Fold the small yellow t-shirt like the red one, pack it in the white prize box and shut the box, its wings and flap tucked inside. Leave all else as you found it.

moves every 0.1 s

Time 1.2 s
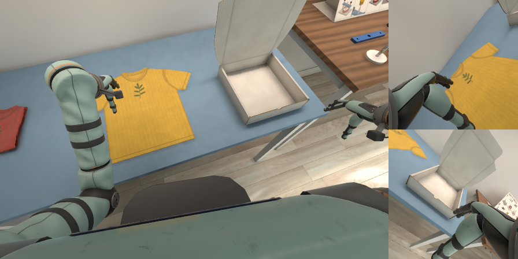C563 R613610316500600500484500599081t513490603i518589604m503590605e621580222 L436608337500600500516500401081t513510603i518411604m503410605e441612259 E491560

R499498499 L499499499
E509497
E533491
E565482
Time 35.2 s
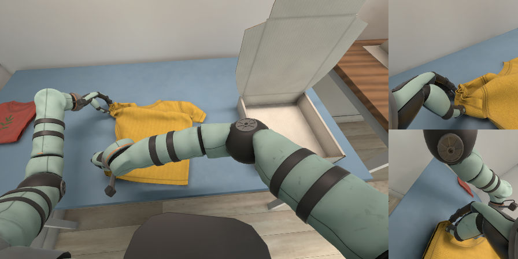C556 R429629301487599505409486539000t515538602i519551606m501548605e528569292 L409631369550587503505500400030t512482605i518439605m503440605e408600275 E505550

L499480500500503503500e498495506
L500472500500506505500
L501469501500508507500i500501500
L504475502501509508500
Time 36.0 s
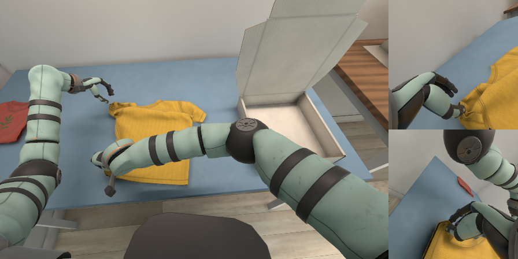C556 R429629301487599505409487539000t515538602i519551606m501548605e528569292 L416617371530595495480502402028t512481605i518441605m503440605e407594281 E505550

L541495504502513508500t500498500i500502500m500502500
L542496504502512508500t500495499i500503499
L543496503503512508500t501489498i500506499m500504499e520500512
L540497503503513507500t500499500i500500501m500501500
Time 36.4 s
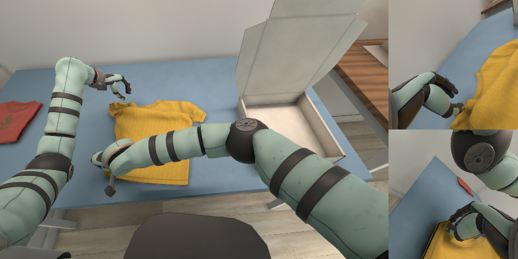C556 R429629301487599505409487539000t515538602i519551606m501548605e527569291 L431616373519598494463501407022t513477604i518444605m503442605e413595285 E505550

L537500503503512507500t500495499i500503500m500503499
L536506503503511506500t499506501i500498501m500500501
L534512502504511505500
L531516502504511505500e509500505
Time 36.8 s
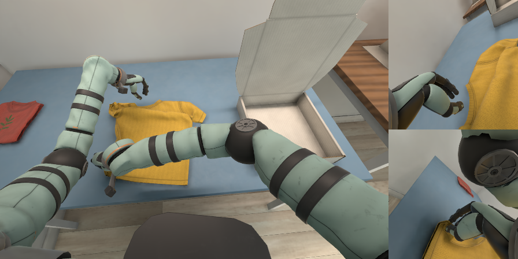C556 R429629301487599505409487539000t515538602i519551606m501548605e527569291 L448620375507600496445501416018t513475604i518445605m503444605e421595289 E505550

L528517502503510505500t500502501e502496506
L522515501503507504500e500495505
L515510500502505502500e502497503
L508504499
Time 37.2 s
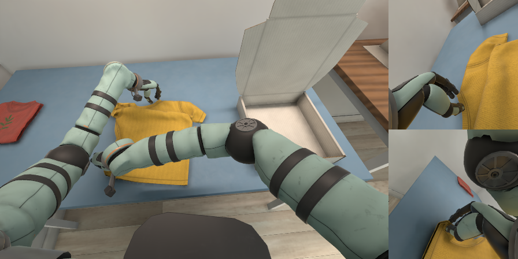C556 R429629301487599505409486539000t515538602i519551606m501548605e527569291 L458627376500600500435500424021t512477605i518445605m503444606e421594290 E505550

hold
hold
hold
hold
R503498499501499501500 L500498499
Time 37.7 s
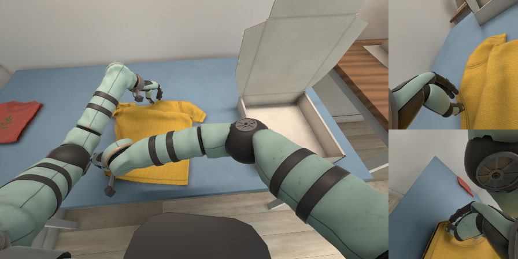C556 R429629301487599505409487539000t515538602i519551606m501548605e527569291 L458627376500600500435500424021t512477605i518445605m503444606e422594291 E505550

R505498498502498503500 L499498498
R507499497502497505500 L499499498
R509499497502496507500 L499499497
R511499498503495508500 L499499497
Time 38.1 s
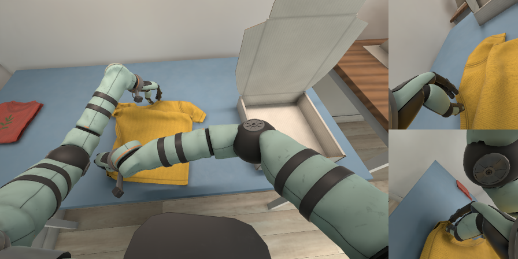C556 R431629301482598507409481535000t515538602i519551606m501548605e533572293 L458628376501600500435500424021t512477605i518445605m503444606e421594290 E505550

R512499498503495508500 L499500498
R511499497503495508500 L500501498501500501500
R511499497502495508500 L500502497
R511501497502495508500 L500504497
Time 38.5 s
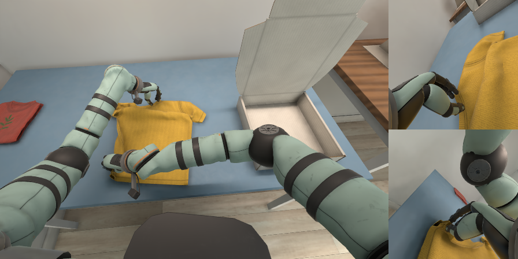C556 R435629300468594509410466526000t515538602i519551606m501548605e542578293 L457629375500600501435500424021t512477605i518445605m503444606e421595289 E505550

R510502497502495508500 L499506497
R509503498502495507500 L500509498
R509503498501496506500 L500510498
R507503498501497505500 L500508498
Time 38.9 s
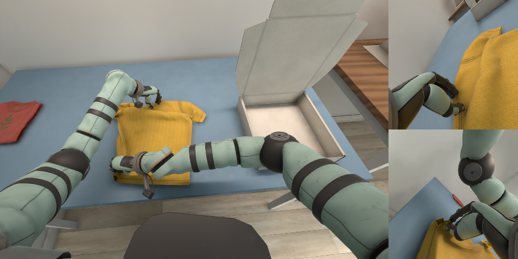C556 R439630299457590509412456519000t515539602i519551606m501547605e549583291 L456633375500600501435500424021t512477605i518445605m503444606e421596288 E505550

R505502498501498503500m503488494 L500505499
R503500498500499502500 L501502499
hold
Ri497471485
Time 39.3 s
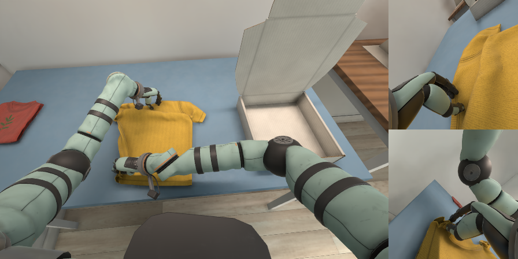C556 R440631299454588509413453517000t515539602i519551606m501544603e551585291 L456634375500600501435500424020t512477605i518445605m503444605e421596288 E505550

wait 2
Rt503531479 Lm500500499
Lt501500499
Li500499500
hold
Lm500500501
Rm503491495 Lm500499501
Lt500494499i500504499m500501500
